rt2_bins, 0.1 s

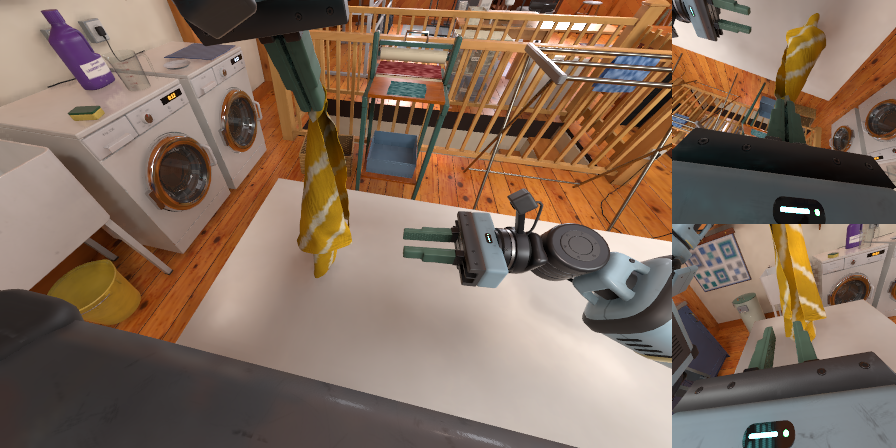R 429 -57 1001, -2 99 -14, 100 2 -1, 26. L 426 94 1218, 41 -14 -90, 0 99 -16, 2. Base. Head 12 50. Camera 185 16 1316, 63 13 -77, 21 -98 0

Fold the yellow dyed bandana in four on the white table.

0 132 134 125 127 128 136 199 128 128 128 128 128 128 242 128 128 128 128 128
